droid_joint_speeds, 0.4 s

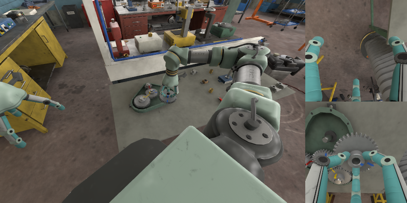R joints 88 80 -96 114 -124 99 53, 381 -441 116, 0 1 -100, -66 75 1, 30, tips 0 -23 146, 20 12 146, -20 11 146. L joints 106 29 -93 98 -113 114 -59, 495 120 280, 0 0 -100, 0 -100 0, 142, tips 0 82 147, 71 -41 147, -71 -41 147. Torso joints 358. Base. Head -41 50. Camera 85 -54 609, 48 -42 -76, -66 -75 0

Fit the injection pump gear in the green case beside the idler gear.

[0.01, -0.13, -0.01, -0.45, 0.04, -0.01, 1.31, 0.89, 0.000, 0.002, 0.000, 0.000, -0.003, -0.003, 0.002, 0.000, -0.003, 0.00, 0.00, 0.00, 0.00, 0.00, 0.00, 0.00, 0.00, 0.000, 0.000, 0.000, 0.000, 0.000, 0.000, 0.000, 0.000, 0.000, 0.000, 0.000, 0.000, 0.000, 0.00, 0.00]
